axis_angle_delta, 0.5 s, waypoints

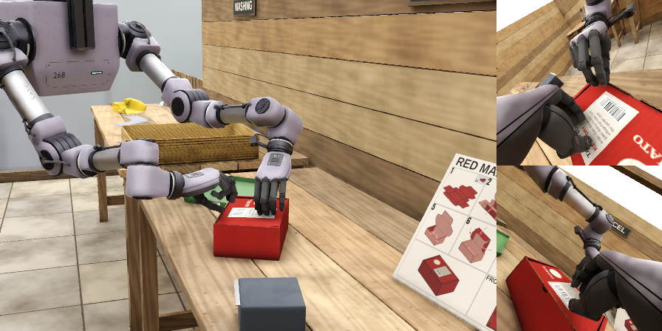R 618 37 115, 22 62 -75, 25 71 66, 20, tips 15 29 124, 22 64 125, 5 64 125, -11 40 66, -27 38 59. L 682 118 97, 1 -3 -100, -38 92 -3, 28, tips 16 -25 124, 22 -68 125, 5 -68 125, -13 -68 122, -33 -69 109. Base. Camera 1552 -941 523, -64 73 -23, 75 66 1

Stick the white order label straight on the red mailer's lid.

right position: -0.2 -4.9 2.7; rotation: 0.93 -0.31 0.20 3.7; thumb: 0.0 0.0 0.0; index: 0.0 0.0 0.0; ring: 0.0 0.0 0.0; little: 0.0 0.0 0.0
left position: 0.8 0.6 -0.5; rotation: -0.98 -0.06 0.21 0.6; gripper: 2.7; thumb: -0.1 -0.2 0.0; index: 0.0 0.0 0.0; middle: 0.0 0.0 0.1; ring: 0.0 0.0 0.0; little: 0.0 0.1 0.0
base: 0.0 0.0 0.0
